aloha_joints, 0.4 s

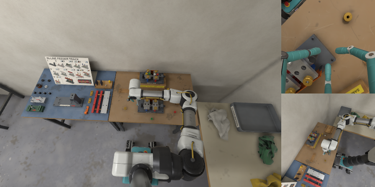R joints 73 17 -93 104 72 -86 68, 493 64 117, 0 0 -100, 94 35 0, 39, tips 0 -26 200, 23 13 199, -22 13 199. Torso joints 487. Base. Camera 41 -3 1172, 45 3 -89, 5 -100 0
[1.274, 0.294, -1.630, 1.810, 1.259, -1.505, 1.180, 0.22, 0.000, -0.026, 0.200, 0.023, 0.013, 0.199, -0.022, 0.013, 0.199, 0.487, 0.000, 0.000, 0.000]

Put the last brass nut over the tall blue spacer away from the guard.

[1.238, 0.038, -1.798, 1.590, 1.216, -1.349, 0.468, 0.23, 0.000, -0.026, 0.200, 0.022, 0.013, 0.199, -0.022, 0.013, 0.199, 0.488, 0.000, 0.000, 0.000]
